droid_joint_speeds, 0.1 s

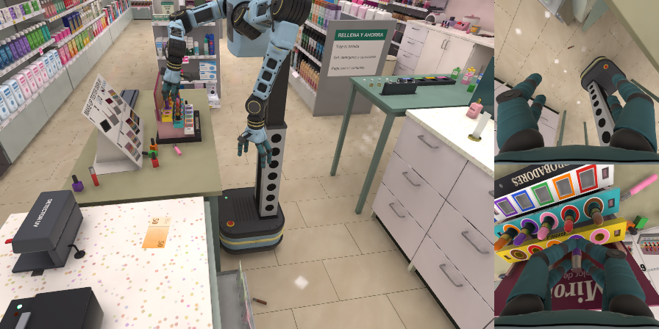R joints 75 -4 -97 87 61 -88 18, 402 100 1087, 24 -6 -97, 26 97 0, 0, tips 18 -6 131, 19 7 131, -19 14 131, -19 -15 131. L joints 33 119 -110 125 -124 18 -24, 85 478 986, 0 0 -100, 64 -77 0, 100, tips 18 58 131, 19 -58 131, -19 -57 131, -19 58 131. Torso joints 928. Base. Camera 286 1383 1610, -15 -80 -58, -99 17 3

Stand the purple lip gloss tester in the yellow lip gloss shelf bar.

[0.02, 0.02, 0.02, 0.02, 0.02, -0.01, -0.02, 1.00, 0.000, -0.019, -0.007, 0.000, 0.000, 0.000, 0.000, 0.010, -0.004, 0.000, -0.010, -0.004, 0.00, 0.00, 0.00, 0.00, 0.00, 0.00, 0.00, 0.11, 0.000, 0.000, 0.000, 0.000, 0.000, 0.000, 0.000, 0.000, 0.000, 0.000, 0.000, 0.000, 0.000, 0.000, 0.000, 0.00]
